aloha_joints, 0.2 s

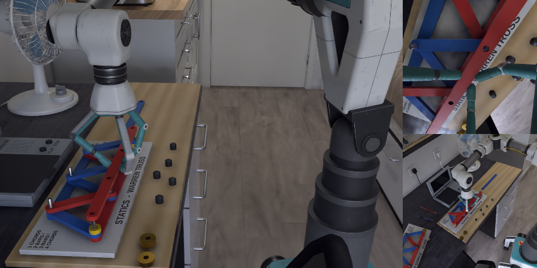R joints 102 24 -104 94 -86 76 83, 518 11 48, 0 3 -100, -97 25 0, 20, tips 0 -21 166, 13 8 166, -10 8 167. Torso joints 257. Base. Camera 495 778 513, -16 -88 -44, -98 19 0
[1.776, 0.422, -1.821, 1.641, -1.506, 1.324, 1.449, 0.11, 0.000, -0.021, 0.166, 0.013, 0.008, 0.166, -0.010, 0.008, 0.167, 0.257, 0.000, 0.000, 0.000]

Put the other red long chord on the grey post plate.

[1.771, 0.423, -1.824, 1.640, -1.511, 1.319, 1.449, 0.03, 0.000, -0.017, 0.164, 0.012, 0.007, 0.165, -0.007, 0.004, 0.164, 0.257, 0.000, 0.000, 0.000]
